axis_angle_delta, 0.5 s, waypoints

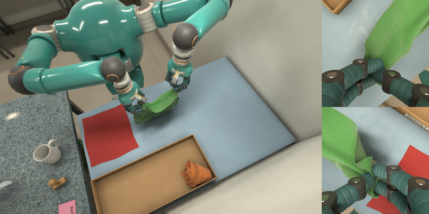R 485 91 237, 7 12 -99, 70 -72 -4, 0, tips 0 -9 146, 12 4 147, -12 4 147. L 453 264 272, 5 -9 -100, -58 -81 4, 0, tips 0 5 144, 12 2 144, -12 -5 147. Base. Camera 804 137 833, -44 7 -89, 25 97 -5

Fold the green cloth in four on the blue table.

right position: 9.5 0.4 5.9; rotation: 0.21 -0.98 0.00 12.1; gripper: 0.0; thumb: 0.0 1.7 -0.9; index: 0.0 -1.4 -0.7; middle: 0.0 -1.4 -0.7
left position: 9.6 0.5 5.8; rotation: 0.17 -0.81 -0.57 16.4; thumb: 0.0 -1.5 -0.8; index: 0.0 0.8 -0.4; middle: 0.0 1.4 -0.7
base: 0.0 0.0 0.0
